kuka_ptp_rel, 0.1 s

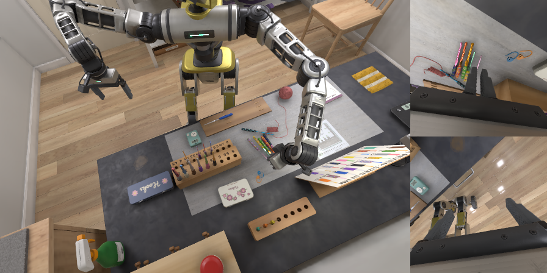R joints -7 112 19 123 -66 87 -143, 323 -336 254, 0 0 -100, 0 -100 0, 110. L joints 79 40 -93 55 109 -92 52, 493 291 54, -33 -27 -91, 63 -78 0, 9. Torso joints 351. Base. Camera 822 113 835, -47 -12 -87, -6 99 -10

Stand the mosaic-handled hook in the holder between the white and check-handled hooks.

L: PTP_REL {A1 -0.64, A2 -0.05, A3 0.08, A4 0.18, A5 0.14, A6 0.31, A7 0.06}
L: GRIP(9.6)
